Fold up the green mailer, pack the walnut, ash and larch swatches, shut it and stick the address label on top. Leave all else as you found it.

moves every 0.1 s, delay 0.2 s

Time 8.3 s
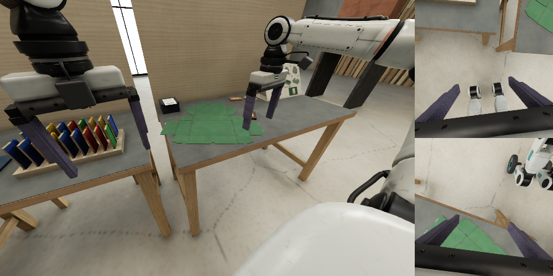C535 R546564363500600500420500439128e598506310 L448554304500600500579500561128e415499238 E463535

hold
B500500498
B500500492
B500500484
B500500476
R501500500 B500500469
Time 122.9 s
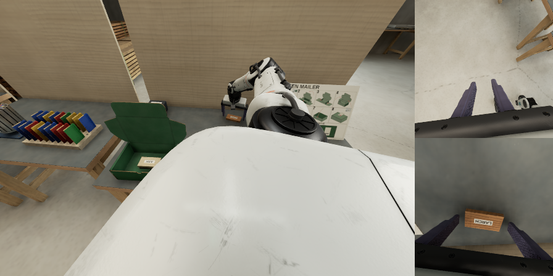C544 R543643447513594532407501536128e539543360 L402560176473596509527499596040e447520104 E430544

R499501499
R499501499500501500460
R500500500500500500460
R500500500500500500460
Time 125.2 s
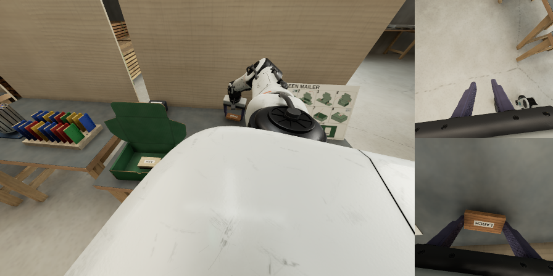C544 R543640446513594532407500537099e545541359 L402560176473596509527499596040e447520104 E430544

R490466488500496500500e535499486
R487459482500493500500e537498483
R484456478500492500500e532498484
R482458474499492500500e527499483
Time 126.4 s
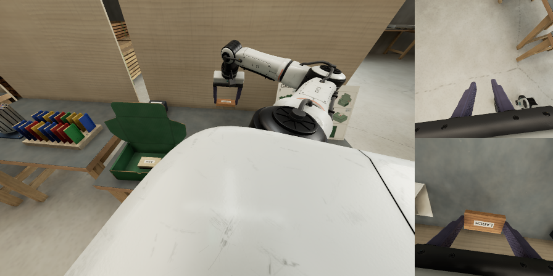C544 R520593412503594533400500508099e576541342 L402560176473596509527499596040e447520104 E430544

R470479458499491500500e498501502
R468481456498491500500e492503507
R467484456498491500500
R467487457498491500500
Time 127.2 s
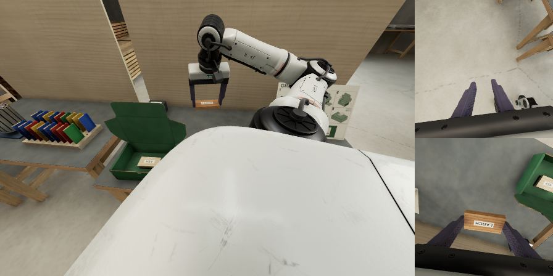C544 R494577375495594533401500484099e568539348 L402560176473596509527499596040e447520105 E430544

R461502461499491500500
R460506463499491500500
R458511465500491500500
R457515468500491501500
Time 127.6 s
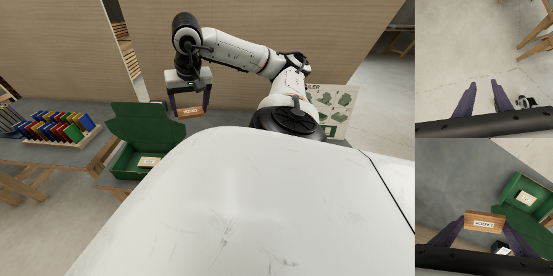C544 R478577358491594532404500471099e553537356 L402560176473596509527499596040e447520105 E430544

R457521473500492501500
R458525478500492501500e459498507 Le500500500
R459529484500493501500
R461532491501494501500
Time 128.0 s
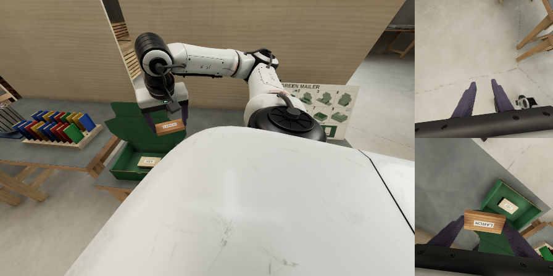C544 R459586346487594531409500459099e533536361 L402560176473596509527499596040e447520104 E430544

R463538496
R463541501
R466542506
R469543511
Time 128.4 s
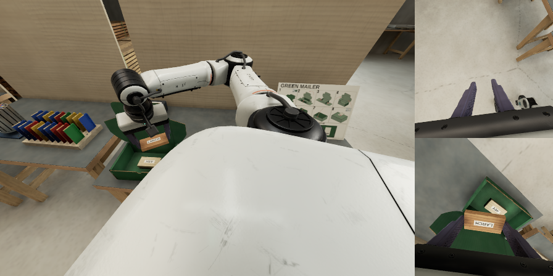C544 R442602343485594531411501455099e517539361 L402560176473596509527499596040e447520104 E430544

R471543515500499501500
R475540516
R485525511
hold
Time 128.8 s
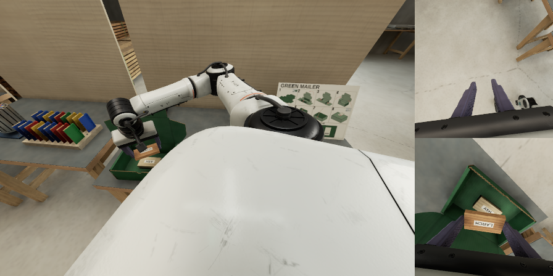C544 R430620348485594530411500454099e507546359 L402560176473596509527499596040e447520104 E430544

hold
hold
R500500501
hold
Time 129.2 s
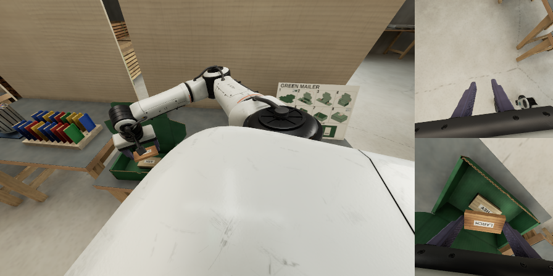C544 R429623349484594530411500454099e507547359 L402560176473596509527499596040e447520104 E430544

R500500501
R499500501
hold
hold
hold
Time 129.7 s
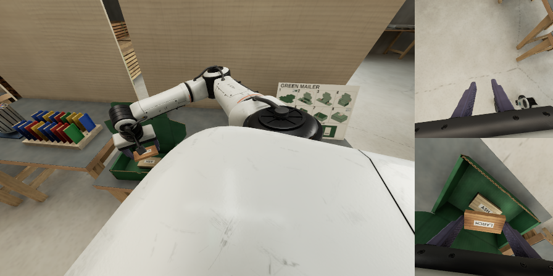C544 R428623349484594530411500454099e507547359 L402560176473596509527499596040e447520104 E430544

R500510500
R500520500
R501525500
R500523500
R500519500
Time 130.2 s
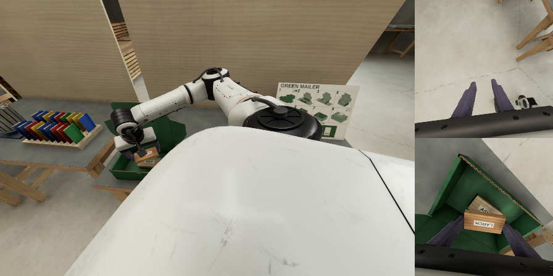C544 R428628349484594530411500454099e506549358 L402560176473596509527499596040e447520104 E430544

R500514499500500500519
R500508500
R500503500
hold
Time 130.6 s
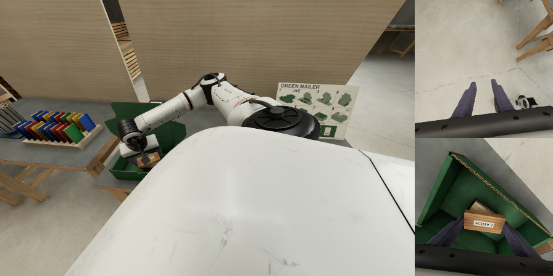C544 R428636349485594530411500454099e505552358 L402560176473596509527499596040e447520104 E430544

hold
hold
hold
hold
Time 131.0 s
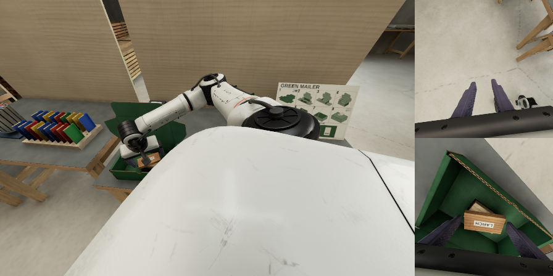C544 R428636349484594530411500454118e505552358 L402560176473596509527499596040e447520104 E430544

hold
R501480500498504502500
R503459499497507504500
R505450497495510505500e516480506
R508452494494512505500
R511454492494514506500
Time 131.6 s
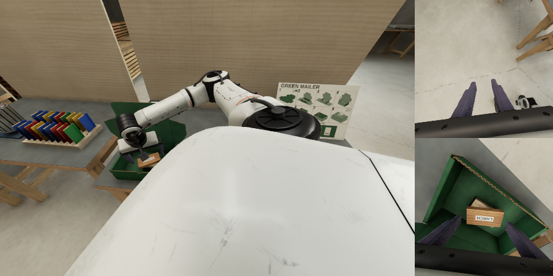C544 R429625349483594529408495461118e510546360 L402560176473596509527499596040e447520104 E430544

R514455491493514506460
R516455490493513505460
R518457488493513505460
R519458487493514505460
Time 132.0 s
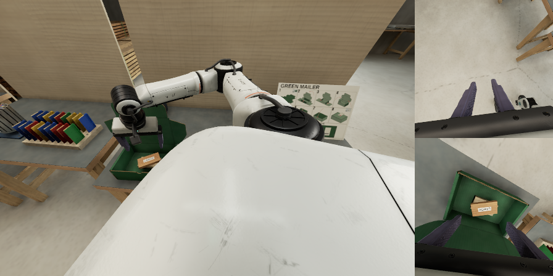C544 R435605345479595523403483481118e518541361 L402560176473596509527499596040e447520104 E430544

R520459486493514504460
R521459486492513504462
R521459486492513504500
R521459486492514504500
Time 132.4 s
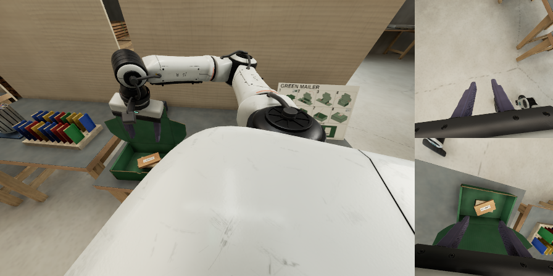C544 R443586340476596517403475503057e526537362 L402560176473596509527499596040e447520104 E430544

R520458486492513503500
R519458487493511502500
R517460489495509502500
R510475493497505501500
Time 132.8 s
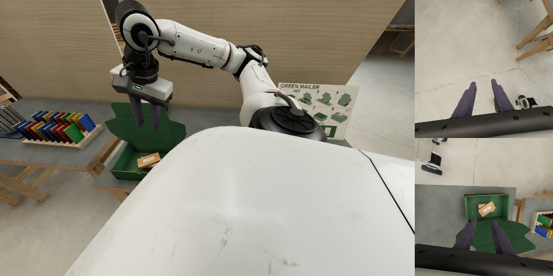C544 R452568334473596511407471525040e530533361 L402560176473596509527499596040e447520104 E430544

hold
R499500500
hold
R500500500 B501500500
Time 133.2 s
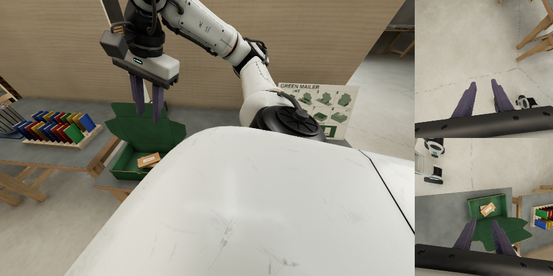C544 R456559331472596509410471532040e529532361 L402560176473596509527499596040e447520104 E430544

B505500502
B512500504
B520500507
B529500510
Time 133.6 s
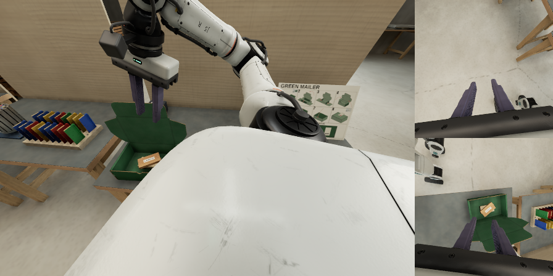C544 R456559331472596509410471531040e528532362 L402560176473596509527499596040e446520105 E430544

B537501512
B544501514
B551501517
B556501519
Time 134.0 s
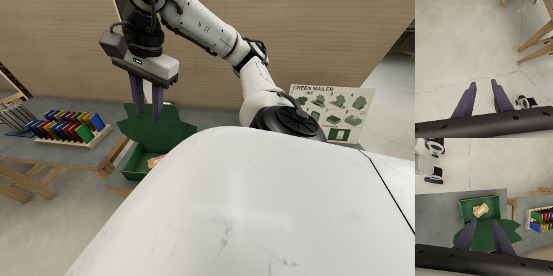C544 R456559331472596509410471531040e526532362 L402560176473596509527499596040e445520105 E430544

B561501521
R499500500 B565501522
B567501523
B569501523
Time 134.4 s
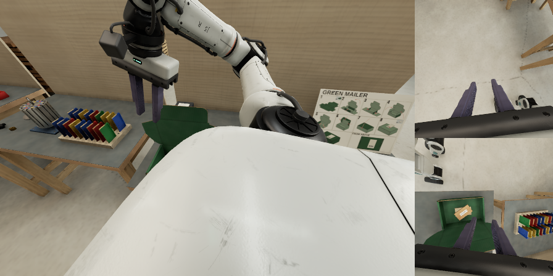C544 R456559331473596509410471531040e524532363 L402560176473596509527499596040e444520105 E430544

B570502524
L500500499 B570502524
B569502523
B566501522
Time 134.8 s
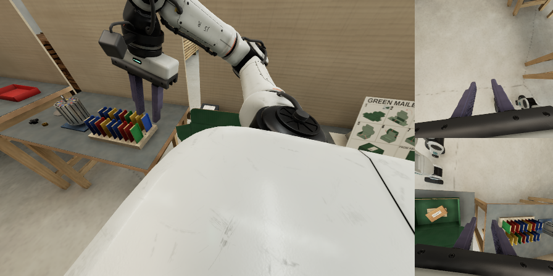C544 R456559331473596509410471531040e524532362 L402560176473596509527499596040e444521105 E430544

B563501522
B559501520
B554501518
L500500501 B547501516
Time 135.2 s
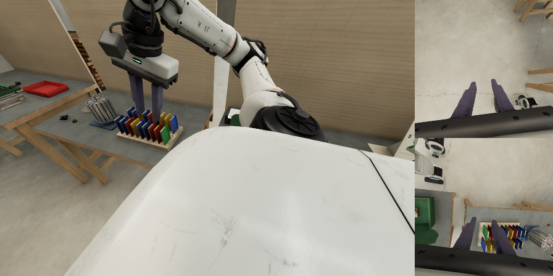C544 R456559331473596509410471531040e525532362 L402560176473596509527499596040e445521105 E430544

B540501514
B533500511
B525500509
B517500506
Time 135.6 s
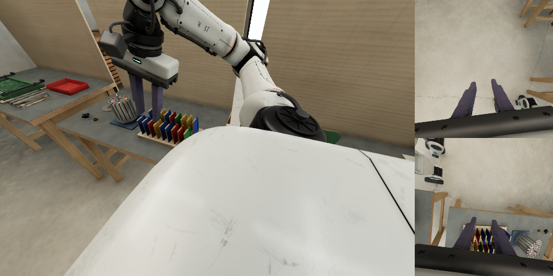C544 R456559331473596509409471531040e527532362 L402560176473596509527499596040e446520105 E430544

B509500503
B502500499
B498500493
B496500486
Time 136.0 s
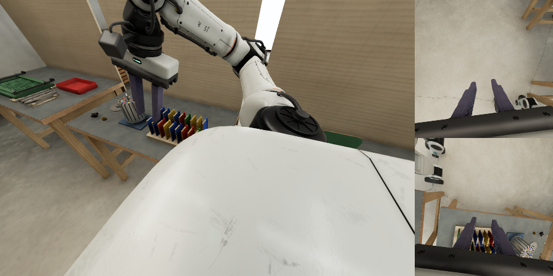C544 R456559331473596509409471531040e530532361 L402560176473596509527499596040e447520105 E430544

B496500480
B495500473
R501500500 B494500466
B492500460
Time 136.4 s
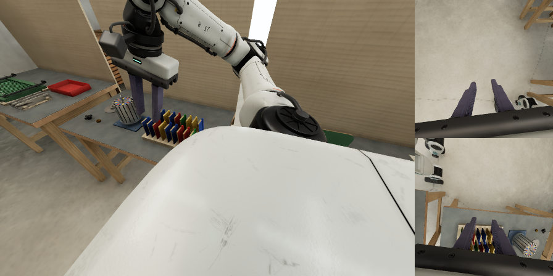C544 R456559331473596509410471531040e531532361 L402560176473596509527499596040e446520105 E430544

B491501455
B489501449
R500500500 L500500500 B488501443
L500500501 B487500438
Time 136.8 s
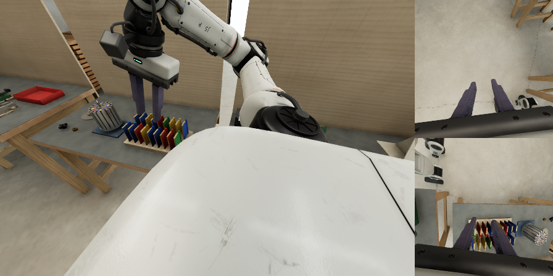C544 R456559331473596509410471531040e533532361 L402560176473596509527499596040e445520106 E430544

R501500501 B487501434
B486501431
B485501427
B484501423
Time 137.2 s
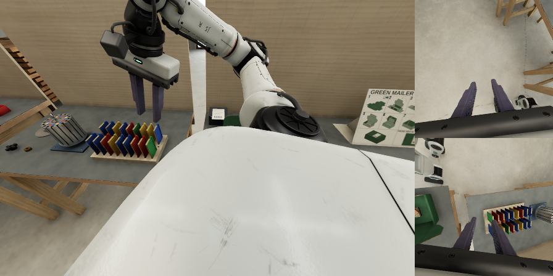C544 R457559331473596509410471531040e534532360 L402560176473596509527499596040e444520106 E430544

B483501420
B483501419
L500500500 B483501418
B483502416
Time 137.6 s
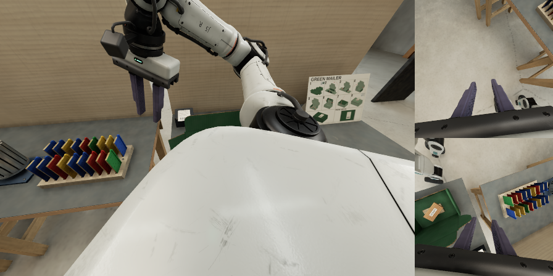C544 R457559332473596509410471531040e535532360 L402560176473596509527499596040e444520107 E430544

B483502415
B483501416
B483501417
B483501418
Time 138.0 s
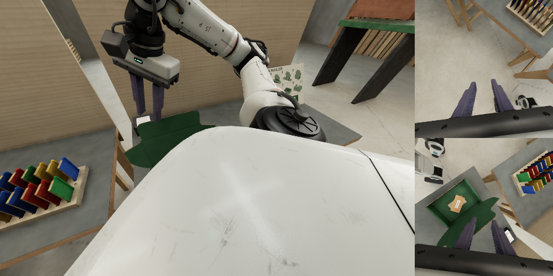C544 R457559332472596509410471531040e535532360 L401560176473596509527499596040e444520107 E430544

B483501420
B484501422
B484501425
B485501428
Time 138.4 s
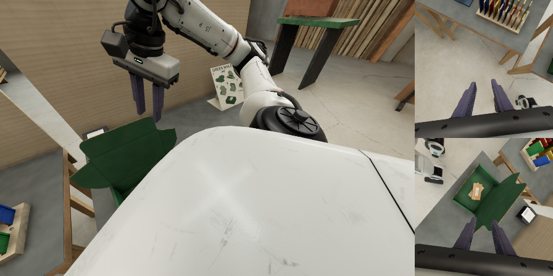C544 R457559331472596509410471531040e535532360 L401560176473596509527499596040e444520107 E430544

B486501432
B487501436
B488501441
B489501446
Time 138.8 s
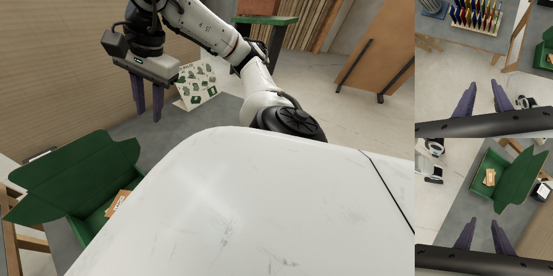C544 R457559331472596509410471531040e534532360 L401560176473596509527499596040e444520106 E430544

L500500499 B490500452
B491500458
R499500500 B493500464
B494500470
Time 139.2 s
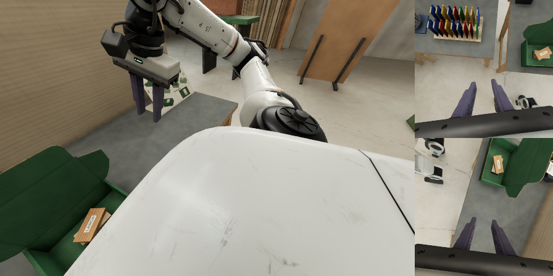C544 R457559332472596509410471531040e532532361 L402560176473596509527499596040e445520106 E430544

B495500476
B496500483
R499500499e502497500 L501500499 B498500490
R499500499
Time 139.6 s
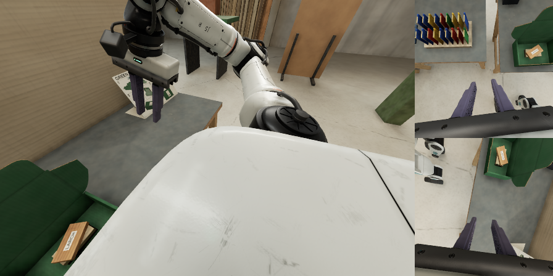C544 R456559331473596509410471531040e530532361 L402560176473596509527499596040e446520105 E430544

hold
hold
hold
hold
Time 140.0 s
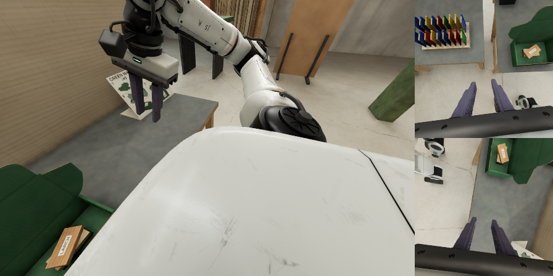C544 R456559331473596509410471531040e530531361 L402560176473596509527499596040e447520104 E430544

E508501
E529502
E560504
E593506
E621507
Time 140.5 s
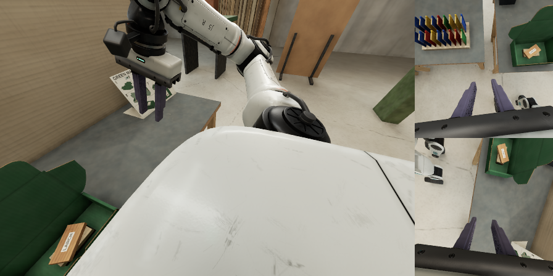C545 R463559334473596511412471537040e538531359 L399560182474596511533499594040e439520108 E433545

E641508
E649509
E646509
E631508
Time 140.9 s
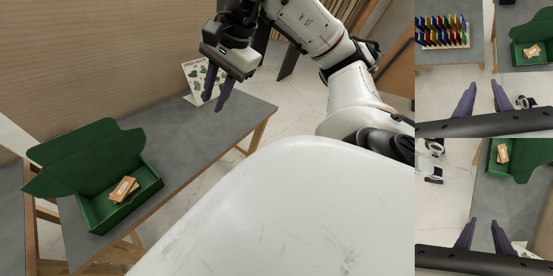C546 R520558339482596523442471576040e598530323 L389559239482596522576499565040e387520154 E463546

E606506
E573504
hold
hold
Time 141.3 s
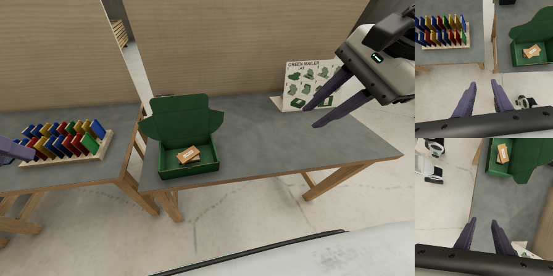C548 R574558312497596529490471595040e632529258 L410559296497596528599499516040e365519225 E495548

hold
hold
hold
hold
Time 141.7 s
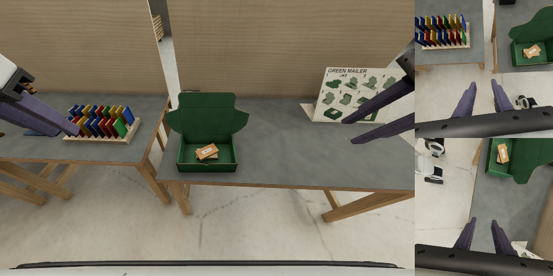C549 R582558305500596529499471596040e635529246 L417558304499596528600499507040e365519237 E500548

hold
R487507518499500501500 L511507513498491496500
R474514536498500502500 L521514527496482493500
R470516546496500502500 L523515537495478492500
R473514547495499503500 L520510539496478492500
R475512545495499503500 L518506538496479492500e520481531
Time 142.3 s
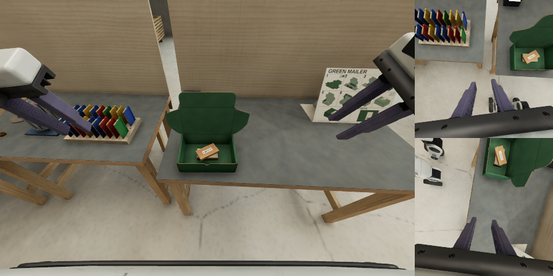C549 R575561315498596526499474596040e629528259 L423562311501597524597493524040e369512247 E500548

R476513544495500504500 L516504539496479492500e522483530
R475513545495500504500 L515503541496478492500
R475514546495499503500 L515504541496478493500
R474515545495499503500 L516504541495479493500
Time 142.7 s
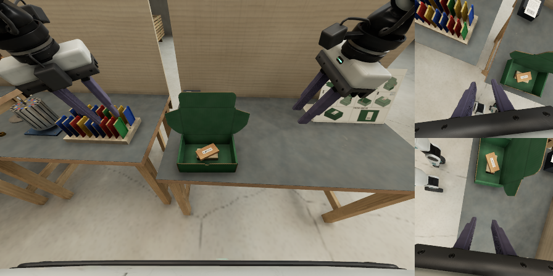C549 R563567334493598517500483599040e617529277 L430565328505598518583486554040e379505261 E500548

R474517544495500504500 L516505540495479494500
R472520542496500504500 L518508538495479495500
R470522539496499504500 L520511535495479495500e533501530
R468527532495499503500 L522514533495478495500
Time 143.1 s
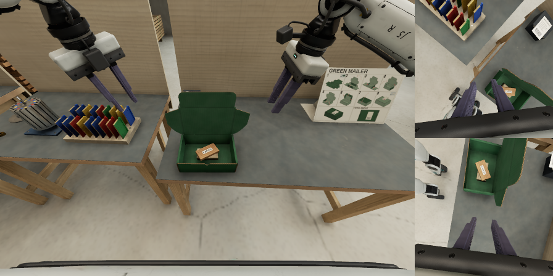C549 R552574353488599508500492600040e600530291 L437567346509599512559485579040e392504276 E500548

R468529523496500503500 L525518530494478495500
R479519513498500502500 L528523524494478495500
L529525518494479496500
L529526512494479497500
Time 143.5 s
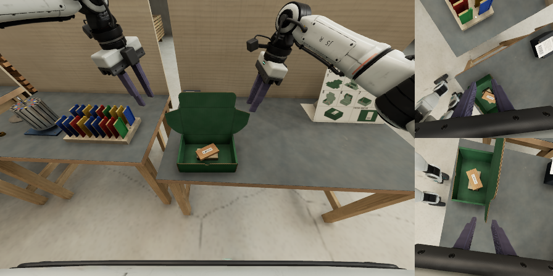C549 R538585365483599500499500600040e583533299 L447575359514599506529491595040e407508289 E500548

R501500500 L527525508494481497500
L517517504496488498500
hold
hold
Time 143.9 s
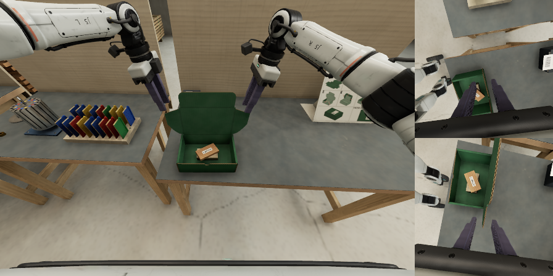C549 R538586365483599500499499600040e582533299 L458586364517599500500500600040e418515295 E500548

hold
hold
hold
R497513500500500500496 L502513501500500500496
